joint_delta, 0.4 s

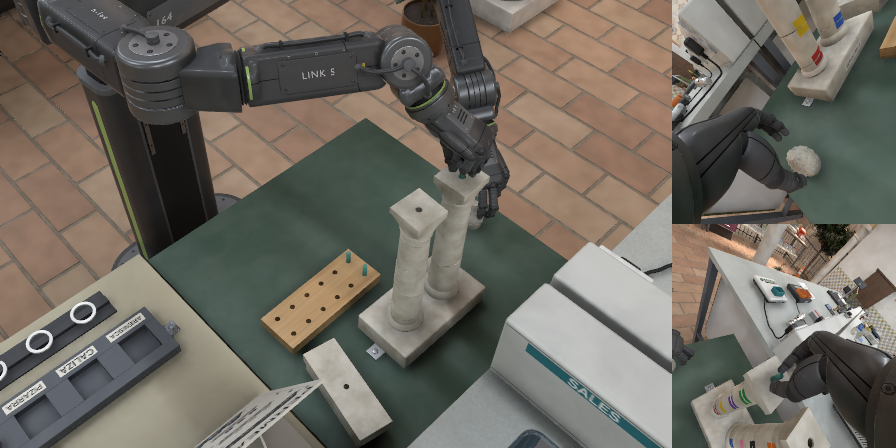R joints 96 13 -94 66 73 -59 41, 667 12 330, 1 2 -100, 95 32 2, 6, tips 13 27 105, 13 53 106, 6 38 53, -9 35 48, -18 35 44. L joints 71 39 -102 72 73 -25 13, 613 192 66, 0 0 -100, -86 51 0, 56, tips 13 -5 105, 20 -73 106, 6 -74 105, -8 -34 55, -18 -33 50. Torso joints 754. Base. Camera 998 -637 1067, -42 48 -77, 76 66 0

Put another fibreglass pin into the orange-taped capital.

R509502506502507489495501t500499500i500501500m500498505r500499505l500499504 L500500500500500500500501t500500500i500500500m500500500r500500499l500500500 B500500500
